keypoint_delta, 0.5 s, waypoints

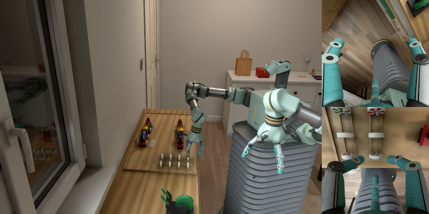R 180 850 1311, -14 99 1, 58 7 81, 57, tips 0 -37 147, 32 18 147, -31 18 147. L 406 566 835, 0 100 0, -96 0 29, 142, tips 0 82 147, 71 -41 147, -71 -41 147. Base. Camera 1697, 0 39 92, 100 0 0

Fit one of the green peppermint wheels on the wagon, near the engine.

R500528501t500501500i500500500m500500500 L500500500501500500501500500 B500500500
